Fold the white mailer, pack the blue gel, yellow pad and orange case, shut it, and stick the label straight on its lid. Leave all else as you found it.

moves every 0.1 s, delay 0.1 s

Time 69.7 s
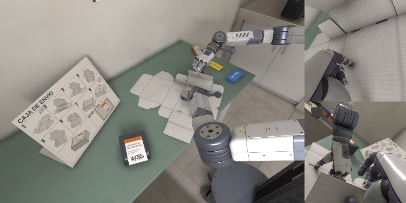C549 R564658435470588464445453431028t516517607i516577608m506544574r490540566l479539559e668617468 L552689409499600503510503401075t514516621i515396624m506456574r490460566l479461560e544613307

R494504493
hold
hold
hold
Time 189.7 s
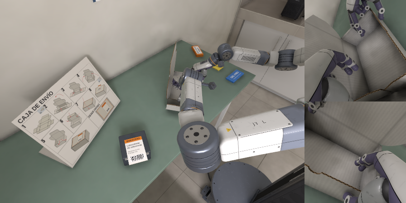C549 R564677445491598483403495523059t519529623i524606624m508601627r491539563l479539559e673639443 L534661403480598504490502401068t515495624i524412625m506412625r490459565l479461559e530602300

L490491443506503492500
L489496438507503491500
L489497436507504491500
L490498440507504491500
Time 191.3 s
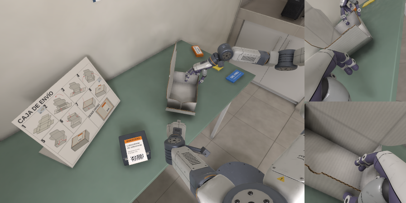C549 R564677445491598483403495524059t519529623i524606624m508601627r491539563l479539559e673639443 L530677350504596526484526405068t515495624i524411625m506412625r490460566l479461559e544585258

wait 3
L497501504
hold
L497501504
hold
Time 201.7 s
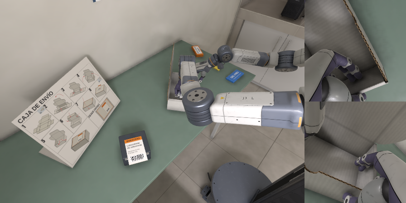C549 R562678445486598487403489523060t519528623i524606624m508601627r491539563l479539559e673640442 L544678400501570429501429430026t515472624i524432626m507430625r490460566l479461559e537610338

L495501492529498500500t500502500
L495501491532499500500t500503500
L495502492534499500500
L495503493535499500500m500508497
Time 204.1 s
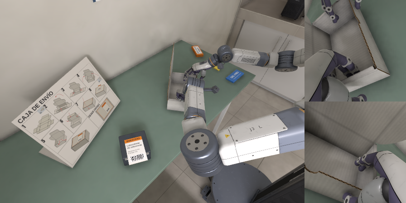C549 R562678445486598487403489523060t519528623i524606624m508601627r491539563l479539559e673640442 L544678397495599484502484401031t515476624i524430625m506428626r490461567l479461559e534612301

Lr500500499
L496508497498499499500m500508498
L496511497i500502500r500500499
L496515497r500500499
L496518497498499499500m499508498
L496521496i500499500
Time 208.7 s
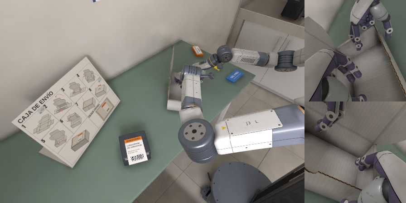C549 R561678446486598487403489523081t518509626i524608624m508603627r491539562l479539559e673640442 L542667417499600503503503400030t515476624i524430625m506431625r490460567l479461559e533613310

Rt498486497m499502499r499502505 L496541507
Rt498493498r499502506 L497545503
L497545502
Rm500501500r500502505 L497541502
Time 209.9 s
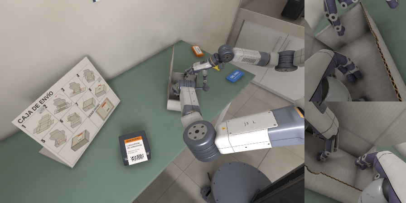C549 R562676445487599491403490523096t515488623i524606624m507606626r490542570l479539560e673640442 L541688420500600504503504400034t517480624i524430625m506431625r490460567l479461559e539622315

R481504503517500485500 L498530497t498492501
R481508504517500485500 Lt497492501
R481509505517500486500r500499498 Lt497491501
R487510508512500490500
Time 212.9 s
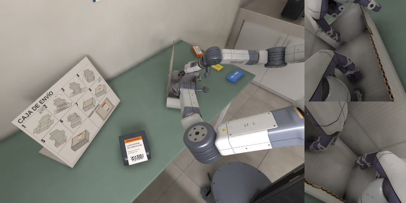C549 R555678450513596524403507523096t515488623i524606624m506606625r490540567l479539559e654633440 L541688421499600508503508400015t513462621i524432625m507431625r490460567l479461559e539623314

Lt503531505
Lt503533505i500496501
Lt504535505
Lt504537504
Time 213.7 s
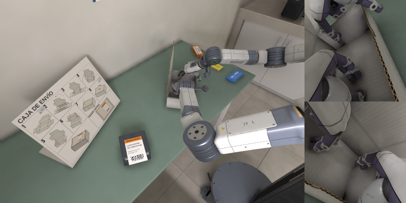C549 R555678450513596524403507523096t515488623i524606624m506606625r490540567l479539559e654633440 L540688422499600508503508400021t515466623i524430626m506430626r490460567l479461559e539623315

Lt504542501
hold
Lt504541501
Lt501522504
Lt500513503
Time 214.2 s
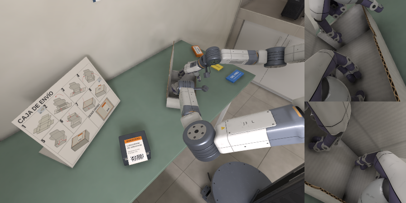C549 R555678451513596524403507523096t515488623i524606624m506606625r490540567l479539559e654633440 L540688423499600508503508400023t515469621i523431625m506431626r490460567l479461559e539623315

Lt500511503
Lt500509503
Lt500504502i500506499m500507498r500500498
Lt501492499i499512497m500513496r500500497l500500498
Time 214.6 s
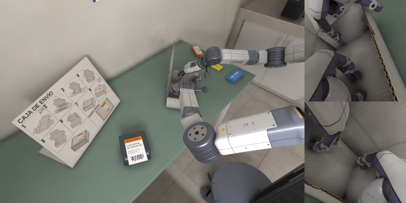C549 R555678450513596524403507523096t515488623i524606624m506606625r490540567l479539559e654633440 L540689422499600509503509400021t515465620i523430625m506428625r490460567l479461559e539623314

Lt502485496i499516496m500516495l501500497
Lt502489497i499516496m500508497r500500497
Lt499517505i500501501m501490504r500500502l500500502
Lr500500502l500500502
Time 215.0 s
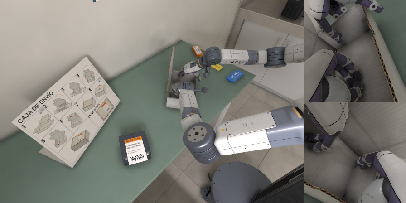C549 R555678451513596524403507523096t515488623i524606624m506606625r490540567l479539559e654633440 L540689423500599511503511401001t517454618i523432623m506443621r490460563l479461556e539624314

R498501500 Lt498520506i501498503r500500502
Lt498522505m500493502r500500501l500500501
Lt498525506i501500502m500494502
Lt497527505m500495501
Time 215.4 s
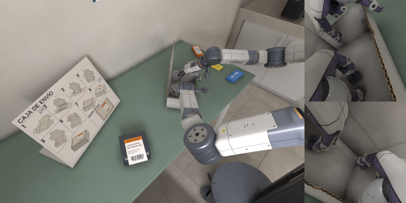C549 R555678450513596524403507523096t515488623i524606624m506606625r490540567l479539559e654633440 L540689422500599511503511401014t517460620i523430625m506433624r490460566l478461559e539624314

Lt497529505m500497501
Lt497531505
Lt497532504m500502500
L501528491495500500500t498533504i501499500
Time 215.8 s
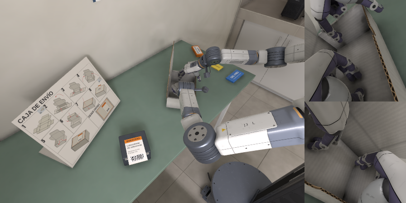C549 R555678450513596524403507523096t515488623i524606624m506606625r490540567l479539559e654633440 L540688422500600509503509400020t516465621i523431626m506428626r490460566l478461559e539623314

Lt498534504
Lt498534504
Lt499534503
Lt499535502i500500499
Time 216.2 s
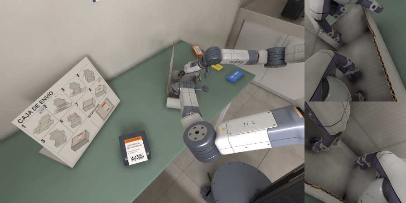C549 R555678450513596524403507523096t515488623i524606624m506606625r490540567l479539559e654633440 L541688422499600508503508400023t515468623i524430626m506430626r490460566l478461559e539623315

Lt500535502
Lt500534502
Lt500533502
Lt501532501
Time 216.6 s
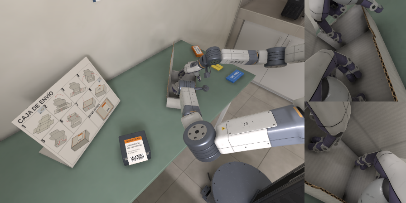C549 R555678450513596524403507523096t515488623i524606624m506606625r490540567l479539559e654633440 L541688422499600507503507400028t514473623i524431625m506430626r490460566l478461559e539623315

hold
Lt503527500
Lt504524500
Lt504521500
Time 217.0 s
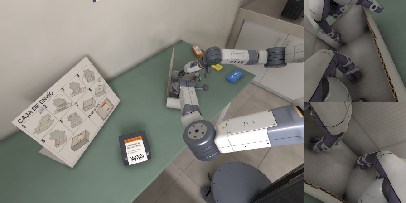C549 R555678450513596524403507523096t515488623i524606624m506606625r490540567l479539559e654633440 L541688422499600506503506400035t513481624i524431625m506430626r490460566l478461559e539623315

Lt505519501
Lt505518501
Lt506516501
Lt506515502
Lt507514502
Lt507513502
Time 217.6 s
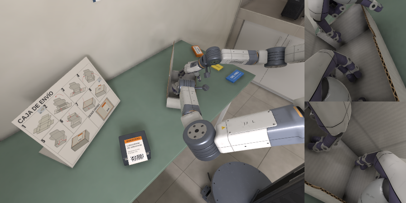C549 R555678450513596524403507523096t515488623i524606624m506606625r490540567l479539559e654633440 L541688422499600505503505400034t513480624i524431625m506430626r490460566l478461559e539623316

Lt507513502
L501531492t507512502
Lt507512502
Lt507511502
Lt507510503
Lt507509503
hold
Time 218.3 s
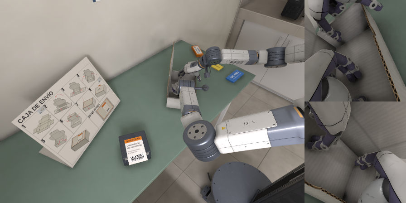C549 R555678450513596524403507523096t515488623i524606624m506606625r490540567l479539559e654633440 L540688421499600505503505400032t514477624i524431625m506430626r490460566l478461559e539622315

Lt507509502
R496505506 L502529494t508509502
R495507510 L502526494t508508502
R496506514
R498504516 L502525494
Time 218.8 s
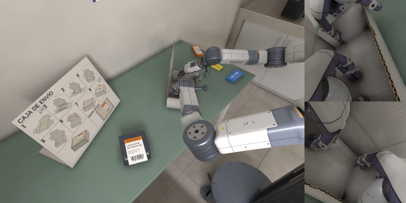C549 R555679451513596524403507523096t515488623i524606624m506606625r490540567l479539559e654633440 L540688421499600505503505400031t515476624i524431625m506430626r490460566l478461559e539622315

R500500514 Lt508508502
R500497511
R499494509m496502500
R498491509
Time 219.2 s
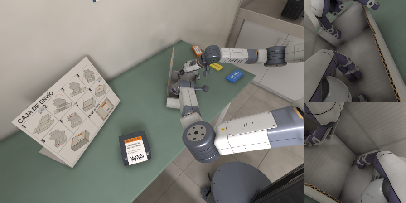C549 R555678453512596524403507521096t515488623i524606624m511605625r490540567l479539559e655632441 L540688420499600505503505400029t515474624i524431625m506430626r490460566l478461559e539622315

R498493508m493502499
Rm492502499 Lt507510501
R499500508m491502499
Rm493501500
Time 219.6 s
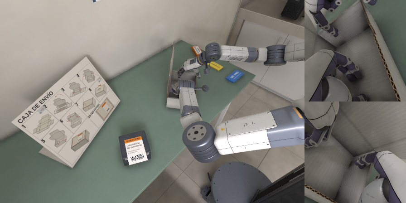C549 R555675454513596523403508521096t515488623i524606624m511606625r490540567l479539559e654631442 L540688420499600505503505400029t515475624i524431625m506430626r490460566l478461559e539622315

Rm492501500
hold
Rm491501500
Rm490501500
Rm490501500
Rm489501500
Rm489501500
Rm488501499
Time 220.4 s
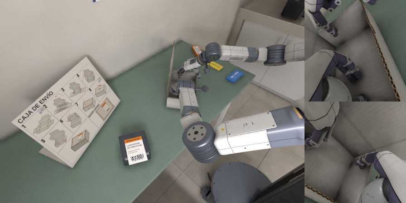C549 R555675453513596523402508520096t515488623i524606624m509606625r490540567l479539559e654631442 L540688420499600506503506400029t515475624i524431625m506430626r490460566l478461559e539622315

Rm489502499 L502524496
R499507508503503500500 Lt505513503
R499516507506503499500
R500523506506503499500 Lt503515503
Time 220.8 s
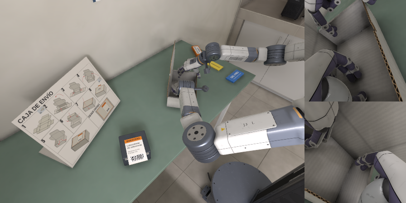C549 R555675453512596524402507521096t515488623i524606624m505605625r490540567l479539559e654631442 L540688421499600506503506400026t518471623i524431625m506430626r490460566l478461559e539623315

R500526507m493502500e500504496 Lt503516503
R500526508 L502520496t503517503
R500527508m495500501 L502514496t503518503
R500528508t502505502 L501512497t503519503
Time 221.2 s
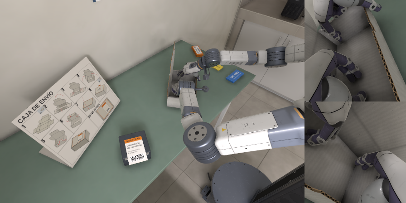C549 R555680453512595529402506521096t514484621i524606624m503608624r490540567l479539559e654633440 L540688420499600506503506400025t517471623i524431625m506430626r490460566l478461559e539623314

R500531509t504507503r500500499 Lt503520503
R500529511t505509503m498499500 Lt503518502
Rt507511504m499498500 Lt501515501
Rt507511504m500498500 Lt500513501
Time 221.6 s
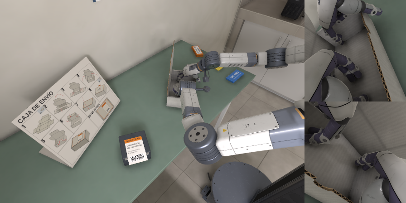C549 R554683453511595529402505521096t511482621i524606624m500609625r490540566l479539559e654633439 L542687420499600506503506400033t518478625i524431625m506430626r490460566l478461559e539623314

Rt507508503m501498501 Lt499510501
Rm502498501
Rt507509503m505499500 Lt498507500
Lt497506500
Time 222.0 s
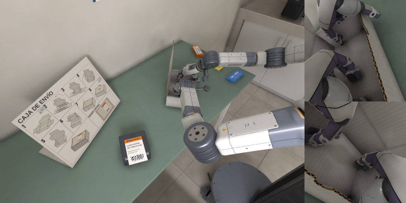C549 R554684453512595529402506521096t513485622i524606624m501606626r490540566l479539559e653633439 L542687420499600506503506400036t518481626i524431625m506430626r490460566l478461559e539623314

Rt506508502m503501499 Lt497504500
Rt506506502m502501500 Lt496503500
Rt505503501 Lt496502500
Rt504502500 Lt496501500
Lt496500500
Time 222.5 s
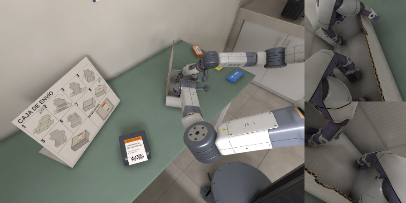C549 R554684453513595529403507521096t516489623i524606624m506607625r490540566l479539559e653633439 L542687420500600505503505400035t517481625i524431625m506430626r490460566l478461559e539623314

Rt505502501
Rt504500500 Lt495499500
Lt495498499
hold
Rt504502501 Lt495497499
Lt495496499
Rt503502501 Lt495495499
R501519507t503503501 Lt495495499
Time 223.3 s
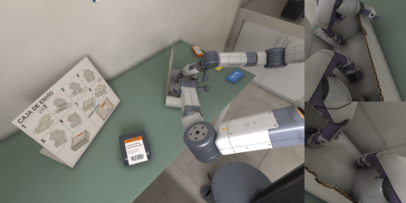C549 R554684453512595528402506521096t516489623i524606624m507607625r490540566l479539559e653633439 L542688420500600504503504400034t516479625i524431625m506430626r490460566l478461559e539622315

R500514504t503503500l500500501 L494511500t495494498
R499508501500501500500t503502500 L495508501t495493498e499499496
R498502498 L495504502
R498495497500500500500t504500500 L495496503t495494499
R498483497t502500500 L497480503t496495499
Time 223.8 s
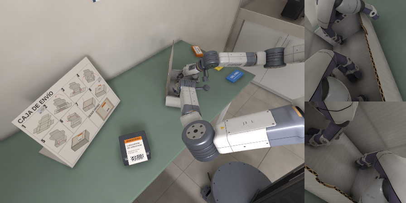C549 R554684453513595528402507521096t517491623i524606624m507607625r490540566l479539560e654633439 L542688420500600503503503400030t514476624i524431625m506430626r490460566l478461559e538622315

R499472498l500500499 L499461503502500501500t501499500
R501465498t497498501 L501450502t504503501
R501465499t496497501 L502450501
R500465500t497497500 L500455495500498498500
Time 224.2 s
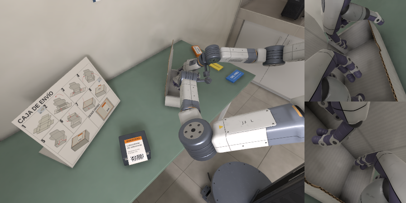C549 R554673451513595528402507521096t517489623i524606624m507607625r490540566l479539559e654631441 L541673421499600505503505400028t513474624i524431625m506430626r490460566l478461559e536618313

R499469500500500500500 L499462487500496497500t501501500
R499479500 L498471472500492494500t501501500
L498480459500489493500
L498486450500487491500
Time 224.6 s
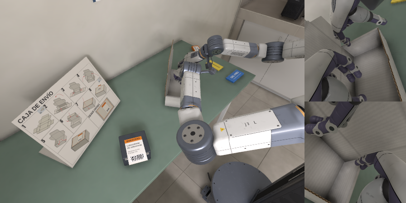C549 R554662452512595528402506521096t515488623i524606624m507607625r490540566l479539559e652628444 L541659414503600506511506401030t515475624i524431625m506430626r490460566l478461559e533612307

L498488446500486491500e501480446
R500501500 L497488445500486490500
L497489445500486490500
L497489446500486490500
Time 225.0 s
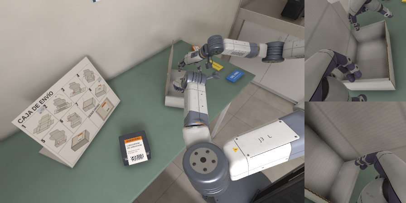C549 R554662452512595528402506521096t515488623i524606624m507607625r490540566l479539559e652628444 L541654394514599508530504405030t515476624i524431625m506430626r490460566l478461559e534605286

L498489449500487490500
L499492466500491493500
L500497485
L500501499
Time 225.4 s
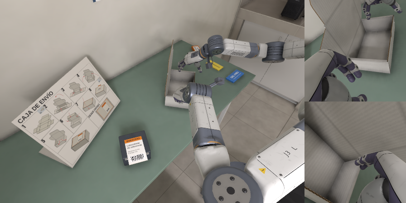C549 R554662451512595529402506521096t515488623i524606624m507607625r490540566l479539559e652628444 L541650377523597512544501410030t515476624i524431625m506430626r490460566l478461559e539593268

hold
hold
hold
hold
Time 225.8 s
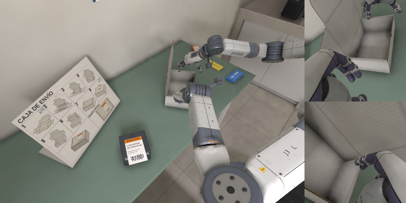C549 R554662452512595528402506521096t515488623i524606624m507607625r490540566l479539559e652628444 L541650377523597512544500410030t515476624i524431625m506430626r490460566l478461559e539593267

L501499499
R500500499 L502498498
L502498497
hold
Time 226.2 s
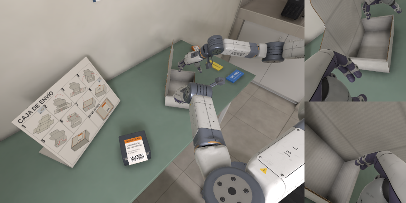C549 R554662451512595528402506521096t515488623i524606624m507607625r490540566l479539559e652628444 L541650377523597512544500410030t515476624i524431625m506430626r490460566l478461559e539592267

hold
hold
hold
R499503505495487497500t500505502i500491502m500495500
R498506509490474494500
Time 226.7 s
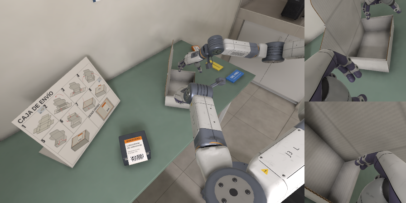C549 R554662451512595529402506521096t515488623i524606624m507607625r490540566l479539559e652628444 L541650376523597512544500410030t515476624i524431625m506430626r490460566l478461559e539592266

R498508515486465492500m500496500
R497509514486463492500t499505500m500495500 L500500501
R496510513486465493500t499502500m499500500
R495511511488469495500t500510502i500495501m500496500r500500499l500500499
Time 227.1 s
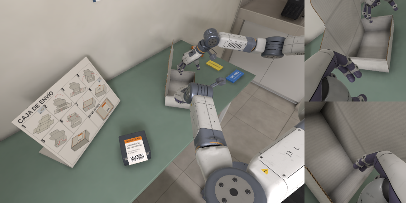C549 R553665455513597519403517480090t515494625i523598626m507601625r490540566l479539559e650622447 L541650376523597512544500410030t515476624i524431625m506430626r490460566l478461559e539592266

R497514508491476496500t500501500i500501500m500499500r500500501l501500500
R499517505494484497500t500510501i500497500m500494500r500500499l500500499
R500523502497492498500t500518501i500492501m500491500r500500497l501500498
R500526501499497499500t500496499i500502499m500500499r500500501l500500501
